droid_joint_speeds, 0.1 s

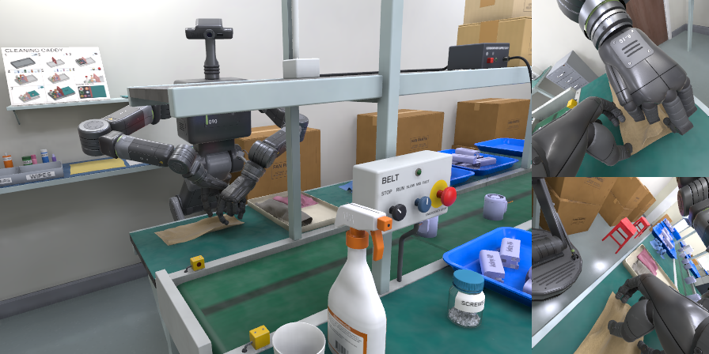R joints 70 59 -84 105 105 -55 -69, 404 -185 31, 10 2 -99, -19 98 0, 40, tips 15 19 125, 23 74 125, 6 74 125, -10 41 65, -22 39 60. L joints 75 -4 -85 54 95 -54 -34, 493 -172 31, -10 -1 -99, -9 100 0, 39, tips 15 -20 124, 23 -74 125, 6 -74 125, -10 -40 66, -21 -39 60. Torso joints 246. Base. Camera 1482 -620 461, -83 49 -27, 51 86 -5

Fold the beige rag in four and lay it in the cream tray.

[0.00, -0.02, 0.00, -0.02, 0.00, -0.01, 0.01, 0.59, 0.000, 0.000, 0.000, 0.000, 0.000, 0.000, 0.000, 0.000, 0.000, 0.000, 0.000, 0.000, 0.000, 0.000, 0.000, 0.00, 0.00, 0.00, 0.00, 0.00, 0.00, 0.00, 0.59, 0.000, 0.000, 0.000, 0.000, 0.000, 0.000, 0.000, 0.000, 0.000, 0.000, 0.000, 0.000, 0.000, 0.000, 0.000, 0.000, 0.000, 0.000, 0.00]
